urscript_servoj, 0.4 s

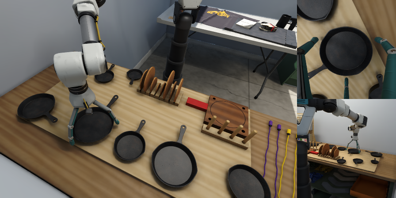R joints 54 60 -69 67 77 -73 105, 559 -585 36, 0 0 -100, -16 -99 0, 175, tips 0 -107 193, 93 53 193, -93 53 193. Torso joints 486. Base. Camera 956 -452 596, -66 18 -73, 20 98 6
servoj([0.9491, 1.0404, -1.2033, 1.1764, 1.3493, -1.2818, 1.8400])
rq_move(0)
set_thumb([0.000, -0.107, 0.193])
set_index([0.093, 0.053, 0.193])
set_middle([-0.093, 0.053, 0.193])
set_torso([0.486])
set_base([0.000, 0.000, 0.0000])

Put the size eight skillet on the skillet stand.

servoj([0.9460, 1.0491, -1.2021, 1.1965, 1.3477, -1.2836, 1.8518])
set_index([0.092, 0.054, 0.193])
set_middle([-0.092, 0.054, 0.193])
set_base([0.000, 0.000, 0.0006])
